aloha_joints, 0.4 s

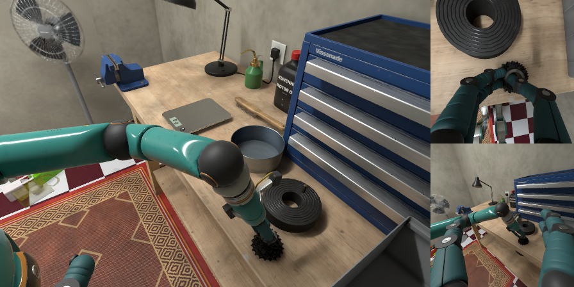R joints 29 68 66 142 -72 66 -67, 352 -249 329, 71 70 -7, 69 -71 -11, 126, tips 0 -75 146, 12 74 147, -12 74 147. L joints 108 17 -52 75 -124 95 -27, 587 -121 42, 37 -14 -92, -17 -98 8, 3, tips 0 17 144, 12 -2 144, -12 -5 146. Torso joints 384. Camera 348 -318 530, 40 65 -64, 84 -54 -1
[1.890, 0.305, -0.899, 1.311, -2.165, 1.662, -0.473, 0.02, 0.000, 0.017, 0.144, 0.012, -0.002, 0.144, -0.012, -0.005, 0.146, 0.513, 1.187, 1.154, 2.475, -1.251, 1.150, -1.164, 1.00, 0.000, -0.075, 0.146, 0.012, 0.074, 0.147, -0.012, 0.074, 0.147, 0.384]

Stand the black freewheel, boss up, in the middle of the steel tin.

[1.900, 0.307, -0.893, 1.308, -2.156, 1.668, -0.475, 0.00, 0.000, -0.011, 0.129, 0.012, 0.019, 0.131, -0.012, 0.021, 0.131, 0.513, 1.187, 1.155, 2.475, -1.251, 1.150, -1.163, 1.00, 0.000, -0.075, 0.146, 0.012, 0.074, 0.147, -0.012, 0.074, 0.147, 0.384]
